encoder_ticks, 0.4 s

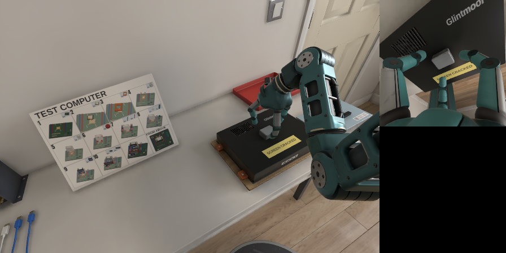R joints -16 8 115 35 -99 131, 404 159 103, 0 0 -100, -21 -98 0, 77, tips 0 -47 152, 41 23 152, -41 23 152. Torso joints 720. Base. Camera -114 183 559, 65 36 -67, 37 -92 -13
1864,2142,3353,2446,918,3544,77,0,-47,152,41,23,152,-41,23,152,720,0,0,2048

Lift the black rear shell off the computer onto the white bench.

1865,2137,3345,2446,927,3535,75,0,-45,152,39,22,152,-39,22,152,721,0,0,2048
